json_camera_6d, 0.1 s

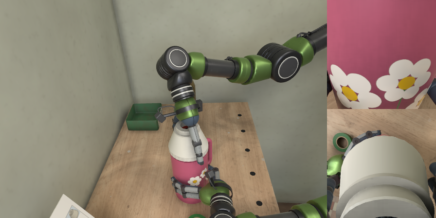R 73 99 706, 11 83 54, -34 -48 81, 126, tips 0 -75 146, 12 74 146, -12 74 147. L 90 210 780, -49 -26 83, 85 -37 39, 104, tips 0 59 145, 12 -62 146, -12 -62 146. Camera 686, -11 -83 -54
{"right": {"position": [0.073, 0.099, 0.706], "rotation": [-0.934, 0.274, -0.228, -0.338, -0.481, 0.809], "gripper": 0.126, "thumb": [0.000, -0.075, 0.146], "index": [0.012, 0.074, 0.146], "middle": [-0.012, 0.074, 0.147]}, "left": {"position": [0.090, 0.210, 0.780], "rotation": [-0.204, -0.894, -0.400, 0.845, -0.367, 0.388], "gripper": 0.104, "thumb": [0.000, 0.059, 0.145], "index": [0.012, -0.062, 0.146], "middle": [-0.012, -0.062, 0.146]}}

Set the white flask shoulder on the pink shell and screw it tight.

{"right": {"position": [0.074, 0.099, 0.706], "rotation": [-0.941, 0.265, -0.209, -0.318, -0.487, 0.814], "gripper": 0.115, "thumb": [0.000, -0.065, 0.146], "index": [0.012, 0.063, 0.146], "middle": [-0.012, 0.064, 0.147]}, "left": {"position": [0.091, 0.210, 0.780], "rotation": [-0.206, -0.893, -0.400, 0.845, -0.368, 0.389], "gripper": 0.089, "thumb": [0.000, 0.015, 0.142], "index": [0.012, -0.023, 0.146], "middle": [-0.012, -0.022, 0.146]}}
